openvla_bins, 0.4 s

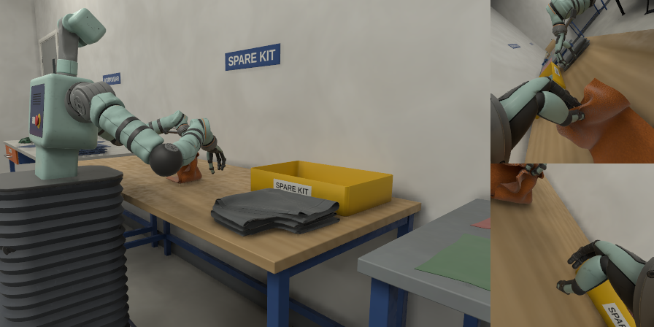R -111 22 1384, 7 96 28, 48 -27 84, 37, tips 13 14 104, 17 64 105, 3 64 105. L -248 -38 1627, 11 99 2, -62 6 78, 4, tips 13 -25 105, 18 -41 105, 2 -42 107. Base. Camera 349, 0 -99 -16

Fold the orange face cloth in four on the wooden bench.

128 128 128 128 128 128 117 128 128 128 128 128 128 128 128 128 117 131 144 114 130 118 0 128 128 128 128 128 128 128 128 128 128 128 128
